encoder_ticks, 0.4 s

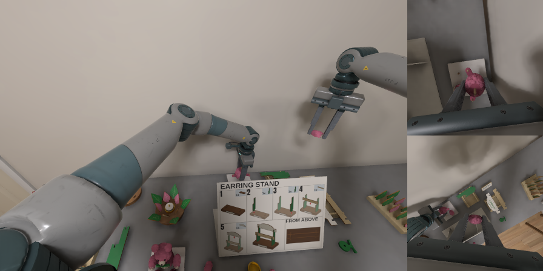R joints 103 20 -97 57 -78 95 -130, 768 -179 386, -1 0 -100, -24 -97 0, 38. L joints 87 9 -120 59 -77 63 -14, 728 71 68, 0 0 -100, 89 46 0, 52. Torso joints 824. Base. Camera 139 34 743, 74 32 -60, 39 -92 0
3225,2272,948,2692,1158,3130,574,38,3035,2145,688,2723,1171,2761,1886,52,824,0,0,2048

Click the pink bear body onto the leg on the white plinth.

3225,2272,948,2692,1159,3130,574,29,3016,2139,686,2705,1165,2750,1880,42,824,0,0,2048
